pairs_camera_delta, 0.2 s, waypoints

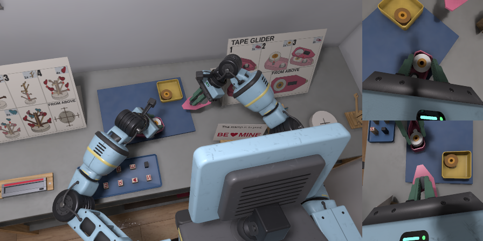R 51 -76 1152, -58 54 62, -45 -84 31, 11. L -99 7 1158, 33 -1 94, 65 73 -22, 45. Base. Camera 1124, 13 -39 -91

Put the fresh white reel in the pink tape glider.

R: position x=+0 y=+0 z=+0 grip=-10 | L: position x=-1 y=+2 z=+4 grip=-10 | base forward=+0 left=+0 turn_left=+0.0
